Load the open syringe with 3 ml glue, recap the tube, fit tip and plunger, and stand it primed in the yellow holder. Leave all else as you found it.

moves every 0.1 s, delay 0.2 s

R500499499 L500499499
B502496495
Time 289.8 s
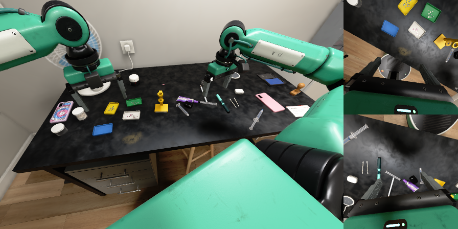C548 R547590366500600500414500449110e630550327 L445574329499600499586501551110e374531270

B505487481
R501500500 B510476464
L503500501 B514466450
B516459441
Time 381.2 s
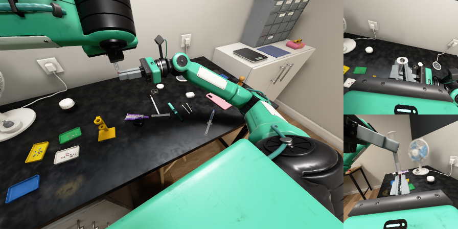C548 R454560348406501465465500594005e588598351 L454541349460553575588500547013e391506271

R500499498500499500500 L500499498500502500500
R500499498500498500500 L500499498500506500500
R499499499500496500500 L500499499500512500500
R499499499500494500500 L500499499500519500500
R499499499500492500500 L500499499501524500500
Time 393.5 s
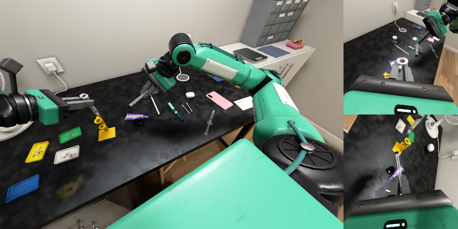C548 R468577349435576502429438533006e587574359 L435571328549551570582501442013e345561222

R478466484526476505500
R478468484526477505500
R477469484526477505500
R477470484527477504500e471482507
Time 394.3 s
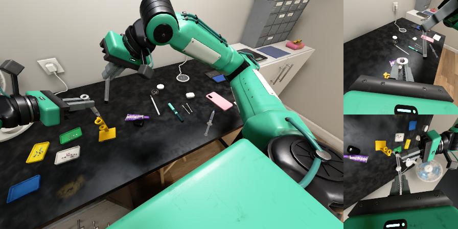C548 R448550335422563507451447431006e562562367 L435572327549551570582500442013e345561222

R478476484530480504500
R479479485529482503500
R483487487524486502500
R488495490517490502500
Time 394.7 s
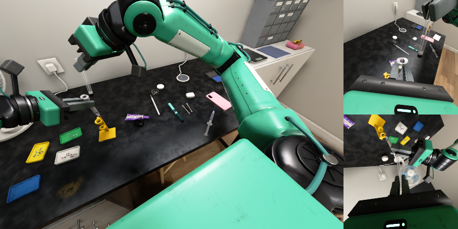C548 R439541329418556509475479405006e553556368 L435572327549551570582500442013e345561222

R494502495509494501500
R499504499
R502503499
hold
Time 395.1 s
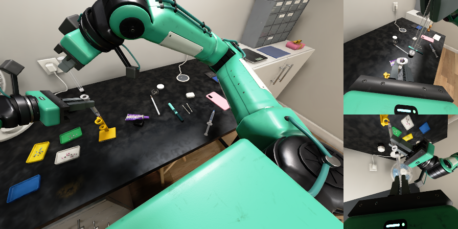C548 R434540326416553510489500401006e547553367 L435572327549551570582500442013e345561222

R501499499
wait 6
R502500499
hold
hold
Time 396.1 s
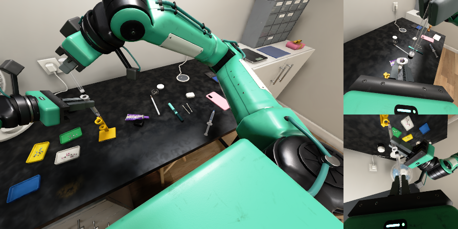C548 R434541326416553510488500401006e548554367 L435572327549551570582500442013e345561222

hold
R499500500501500500500
R497502500503500500500
R495503500504500499500
R494504500504500499500
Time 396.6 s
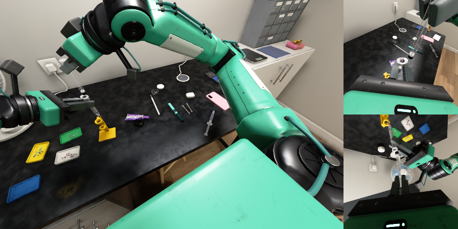C548 R434541326416553510488501401006e548554368 L435572327549551570582500442013e345561222

R495505500503500499500e497499500
R497505500502500499500e499499500
R499504500
R501504500
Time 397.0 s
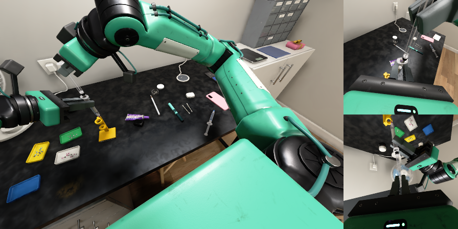C548 R431543326416553513489506401006e546553367 L435572327549551570582500442013e345561222

R502503500
R501502500
R501501499
hold
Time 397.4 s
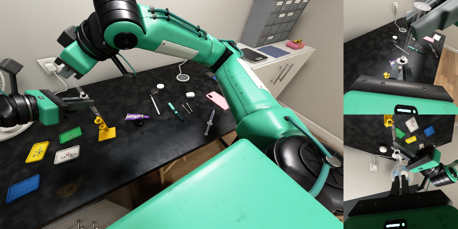C548 R431544327416553513489507401006e546553367 L435572327549551570582500442013e345561222

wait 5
R500498499
R500496499
R500498499
R500500499
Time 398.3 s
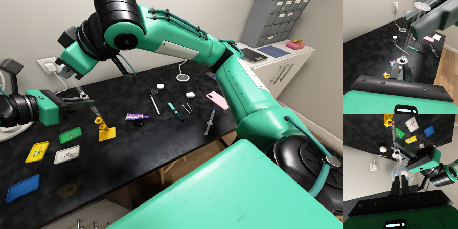C548 R431544327417554513489507401006e546553367 L435572327549551570582500442013e345561222

R500501500
R501502500500500501500
hold
hold
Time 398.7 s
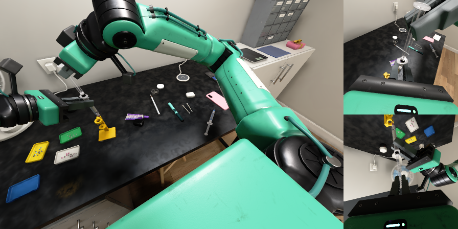C548 R430544327417554513489507401006e545553367 L435572327549551570582500442013e345561222

R500500499
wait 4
R499502499
R498504499
R498506499
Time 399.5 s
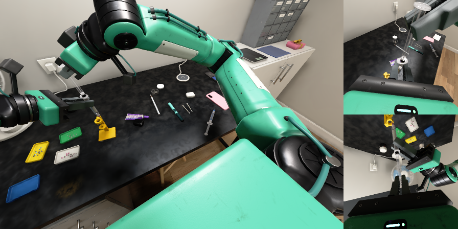C548 R431544327417553513489507401006e546553367 L435572327549551570582500442013e345561222

R498508499
R499509499
R499511500
R500511500
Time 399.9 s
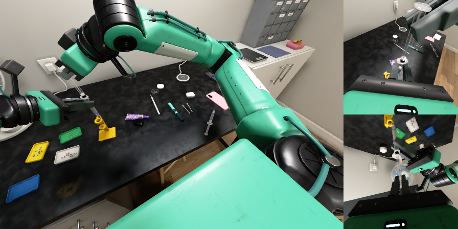C548 R430545327417553514489507401006e545554367 L435573327549552570582500443013e345561222

R501511500
R501510500
hold
hold
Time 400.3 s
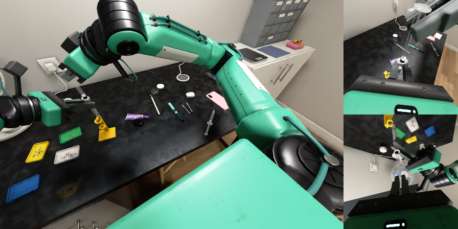C548 R431547327416552514489507401006e547555367 L435574328549553569582500442013e345561223

hold
R499508499
R499505499
R499501499
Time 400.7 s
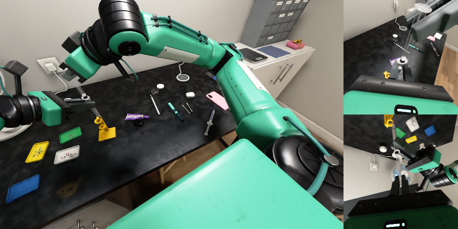C548 R431546327415552514489507401006e547555368 L435573328549553570582501442013e345561223

R499498499
R499495499
R499492498
R499490498
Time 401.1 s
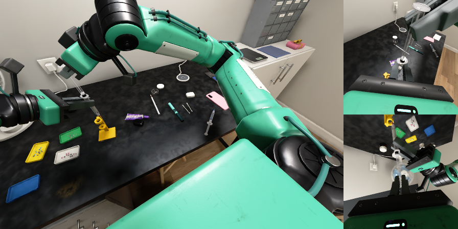C548 R431544327416553513489507401006e545553367 L435571328549551570582501442013e345561223

R500488498
R501491499
R502499500
R502505500
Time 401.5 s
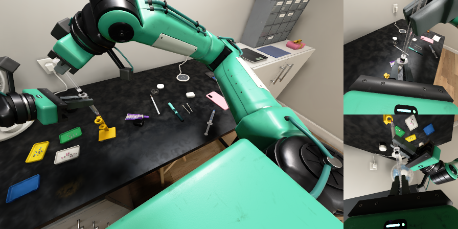C548 R430541326417553513489507401006e544551367 L435571327550550571582501442013e345561222

R501507500
R501507500
R501506500
R501504499
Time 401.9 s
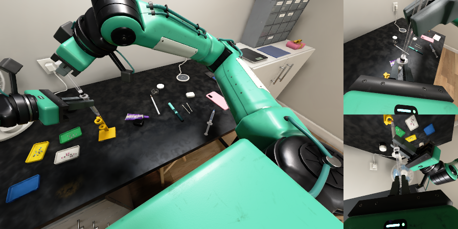C548 R430543327416553513489507401006e545552367 L435571327549551570582501442013e345561222

R501502499
R501501499
hold
hold
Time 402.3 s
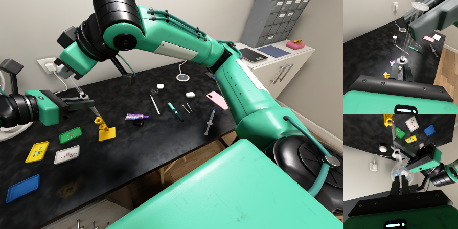C548 R430545327416553513489507401006e545554367 L435572327549551570582500442013e345561222

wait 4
R501498499
R502496498
R502497498500500501500
R502500499
R501502499
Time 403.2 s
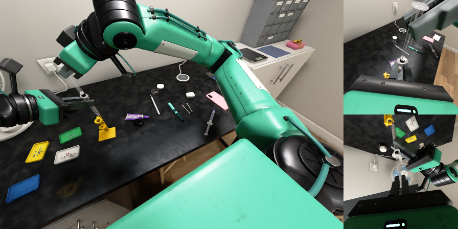C548 R430544327416553514488507401006e545553367 L435571327550551570582501442013e345561222

R501502499
hold
hold
hold
hold
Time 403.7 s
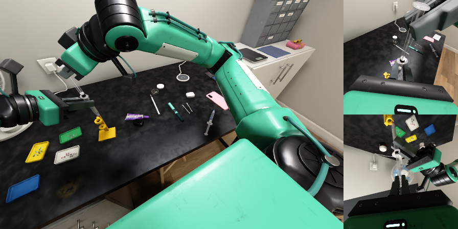C548 R430544327416552514488507401006e545554367 L435572327549551570582500442013e345561222

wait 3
R502502498
R502504497
R503506497499500499500
R502508497
R502509498
R502510498
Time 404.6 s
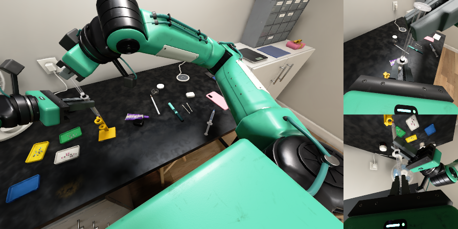C548 R431545326415551514488508401006e546555368 L435572327549552570581500442013e345561223

R501512498
R501513498
R500513500
R500513501
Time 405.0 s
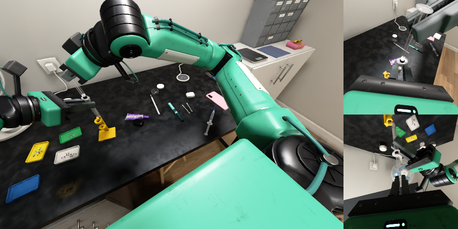C548 R431546326415550514488508401006e547556368 L435573327549553569582500442013e345561223

hold
hold
R499513499
hold
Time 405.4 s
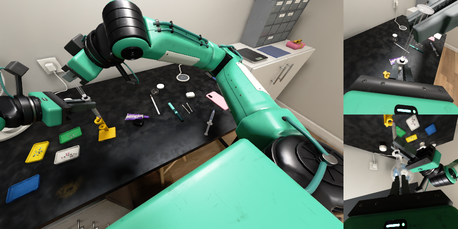C548 R431547327414549514488508401006e547557368 L435574328549553569582500442013e345561223

R500506499
R501507499
R502509499e503504500
R502513500e505506500
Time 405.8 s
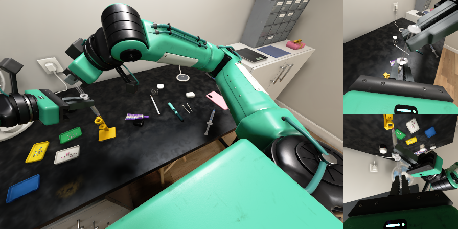C548 R431550327416552514488507401006e547558368 L435571328549551570582501442013e345561222

R502515500
R502516500
R501516500
R501514499
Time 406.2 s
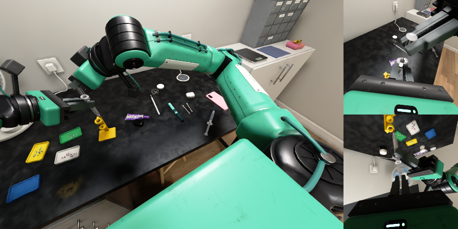C548 R431554327415551514488507401006e548560368 L435572327549552570582501442013e345561223

R501511499
R501510499
R502509499
hold
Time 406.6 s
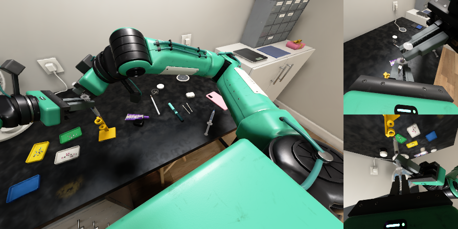C548 R431558327415552514488507401006e549563367 L435572327549551570582501442013e345561223

R501507499
hold
hold
hold
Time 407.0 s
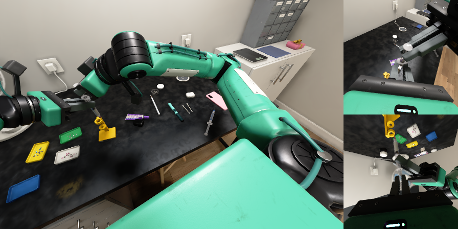C548 R431559327415551514488507401006e550564367 L435573328549552570582501442013e345561223

hold
hold
hold
hold
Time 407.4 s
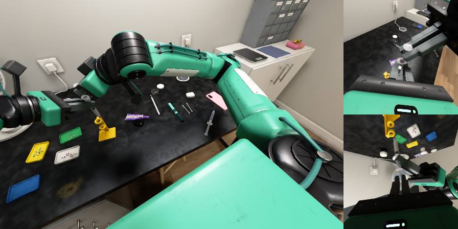C548 R431559327415551514488507401006e550564367 L435573328549552570582501442013e345561223

hold
hold
hold
hold
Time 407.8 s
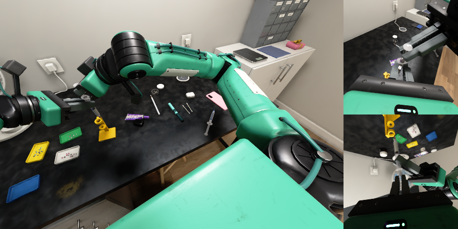C548 R431559327415551514488507401006e550564367 L435573328549552570582501442013e345561223

hold
hold
hold
hold
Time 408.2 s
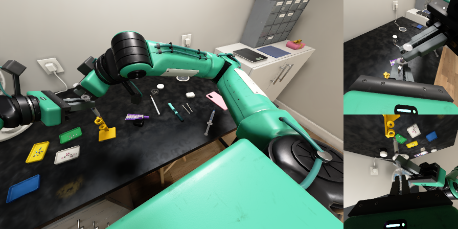C548 R431559327415551514488507401006e550564367 L435573328549552570582501442013e345561223

hold
hold
hold
hold
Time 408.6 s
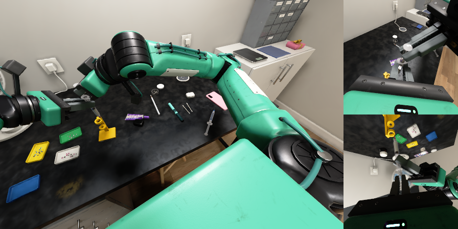C548 R431559327415551514488507401006e550564367 L435573328549552570582501442013e345561223

hold
hold
hold
hold
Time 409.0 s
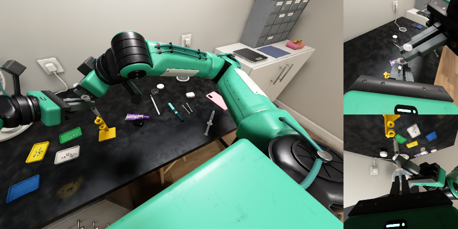C548 R431559327415551514488507401006e550564367 L435573328549552570582501442013e345561223

hold
hold
hold
hold
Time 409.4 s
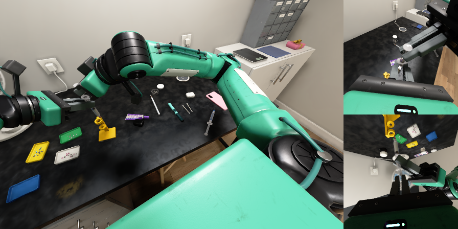C548 R431559327415551514488507401006e550564367 L435573328549552570582501442013e345561223

hold
hold
hold
hold
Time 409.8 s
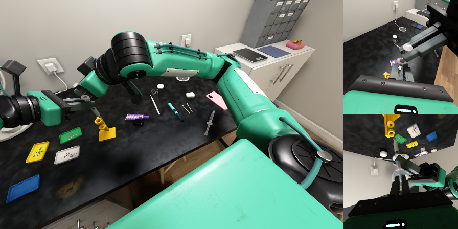C548 R431559327415551514488507401006e550564367 L435573328549552570582501442013e345561223

R501502499
R501498498499500498522
hold
R500500499
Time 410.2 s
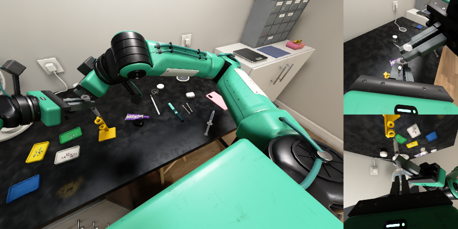C548 R431558327415551514488507401006e549563367 L435572328549551570582501442013e345561223

hold
R502498499
R504497499
R507495498 L501500499
